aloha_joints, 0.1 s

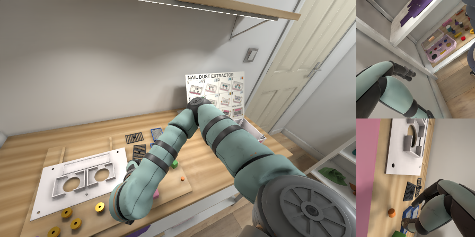R joints 88 41 -96 133 106 -163 152, 413 -156 861, 18 -68 -71, 97 26 0, 15, tips 13 20 104, 13 59 105, 6 37 62. L joints -37 25 -17 81 39 9 -22, 70 331 469, 0 0 -100, -100 0 0, 81, tips 13 10 103, 18 -89 104, 3 -89 105. Torso joints 195. Base. Head -37 31. Camera 161 -54 1325, 58 -52 -63, -59 -80 11
[-0.643, 0.436, -0.301, 1.418, 0.683, 0.161, -0.384, 1.00, 0.013, 0.010, 0.103, 0.018, -0.089, 0.104, 0.003, -0.089, 0.105, 1.541, 0.721, -1.670, 2.323, 1.849, -2.840, 2.649, 0.19, 0.013, 0.020, 0.104, 0.013, 0.059, 0.105, 0.006, 0.037, 0.062, 0.195, 0.000, 0.000, 0.000, -0.645, 0.542]

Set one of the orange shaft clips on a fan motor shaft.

[-0.643, 0.435, -0.300, 1.419, 0.683, 0.161, -0.384, 1.00, 0.013, 0.010, 0.103, 0.018, -0.089, 0.104, 0.003, -0.089, 0.105, 1.532, 0.724, -1.667, 2.324, 1.842, -2.840, 2.644, 0.19, 0.013, 0.020, 0.104, 0.012, 0.058, 0.105, 0.005, 0.037, 0.062, 0.195, 0.000, 0.000, 0.000, -0.644, 0.542]
